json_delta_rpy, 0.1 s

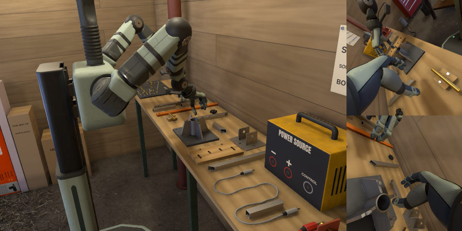R 476 1 119, 16 2 -99, 88 44 15, 43, tips 13 14 105, 19 69 105, 5 70 106, -8 34 56. L 465 197 126, 0 0 -100, 7 100 0, 66, tips 13 0 105, 20 -79 105, 5 -79 106, -8 -34 55. Base. Camera -7 -1084 572, 29 88 -37, 94 -33 -6

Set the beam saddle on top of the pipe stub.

{"right": {"position": {"x": 8.3, "y": -9.9, "z": 0.2}, "rotation": {"roll": -0.9, "pitch": 0.1, "yaw": 3.9}, "grip": 0.80, "thumb": {"thumb_x": 0.1, "thumb_y": -3.3, "thumb_z": 0.3}, "index": {"index_x": -0.2, "index_y": 3.2, "index_z": 0.1}, "middle": {"middle_x": 0.1, "middle_y": 3.4, "middle_z": 0.3}}, "left": {"position": {"x": 0.0, "y": -0.3, "z": 0.1}}}
